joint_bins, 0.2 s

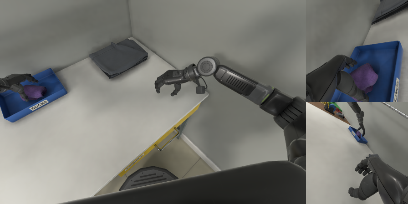R joints 43 49 -53 99 91 -51 -41, 455 -141 903, 7 20 -98, 33 92 21, 52, tips 15 13 124, 21 80 125, 4 81 126, -12 81 121, -27 83 109. L joints 55 43 -42 31 87 -40 -48, 625 529 852, 15 6 -99, -97 19 -14, 96, tips 15 9 124, 21 -102 125, 4 -102 125, -13 -102 121, -28 -102 104. Torso joints 353. Base. Head -10 56. Camera 66 -11 1432, 54 -10 -83, -17 -99 0

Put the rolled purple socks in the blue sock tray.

128 128 128 128 128 128 128 139 128 128 128 128 128 128 128 128 128 128 128 128 128 128 128 125 142 126 155 121 122 152 254 128 128 128 128 128 128 128 128 128 128 128 128 128 128 128 128 128 128 128 128 128
